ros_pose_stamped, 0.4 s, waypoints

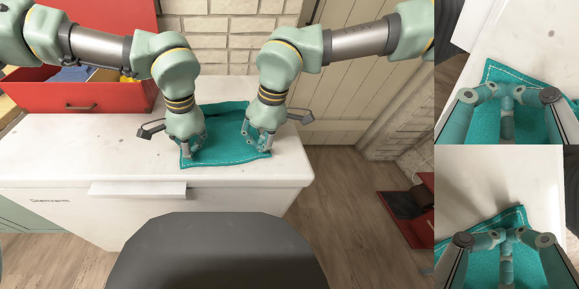R 443 -111 20, -1 3 -100, -68 73 2, 0, tips 0 -7 143, 5 2 142, -5 2 142. L 419 71 20, 0 -2 -100, 45 89 -2, 0, tips 0 7 143, 5 -2 142, -5 -2 142. Base. Head 0 48. Camera 105 0 401, 66 0 -75, 0 -100 0
right_pose: {position: {x: 0.4432, y: -0.1112, z: 0.0196}, orientation: {x: -0.367, y: 0.930, z: 0.014, w: 0.003}}
right_gripper: {position: 0.0000}
right_thumb: {thumb_x: 0.0000, thumb_y: -0.0072, thumb_z: 0.1430}
right_index: {index_x: 0.0050, index_y: 0.0021, index_z: 0.1422}
right_middle: {middle_x: -0.0052, middle_y: 0.0020, middle_z: 0.1422}
left_pose: {position: {x: 0.4190, y: 0.0707, z: 0.0197}, orientation: {x: 0.234, y: 0.972, z: -0.010, w: 0.004}}
left_gripper: {position: 0.0000}
left_thumb: {thumb_x: 0.0000, thumb_y: 0.0074, thumb_z: 0.1427}
left_index: {index_x: 0.0051, index_y: -0.0019, index_z: 0.1421}
left_middle: {middle_x: -0.0051, middle_y: -0.0019, middle_z: 0.1423}
base: {forward: 0.0000, left: 0.0000, turn_left: 0.000}
head: {pan: 0.001, tilt: 0.839}

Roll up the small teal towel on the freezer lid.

right_pose: {position: {x: 0.4497, y: -0.1117, z: 0.0430}, orientation: {x: -0.367, y: 0.930, z: 0.014, w: 0.003}}
right_thumb: {thumb_x: 0.0000, thumb_y: -0.0102, thumb_z: 0.1460}
right_index: {index_x: 0.0070, index_y: 0.0041, index_z: 0.1462}
right_middle: {middle_x: -0.0072, middle_y: 0.0040, middle_z: 0.1462}
left_pose: {position: {x: 0.4256, y: 0.0706, z: 0.0430}, orientation: {x: 0.233, y: 0.972, z: -0.010, w: 0.004}}
left_gripper: {position: 0.0017}
left_thumb: {thumb_x: 0.0000, thumb_y: 0.0103, thumb_z: 0.1466}
left_index: {index_x: 0.0071, index_y: -0.0039, index_z: 0.1471}
left_middle: {middle_x: -0.0076, middle_y: -0.0044, middle_z: 0.1473}
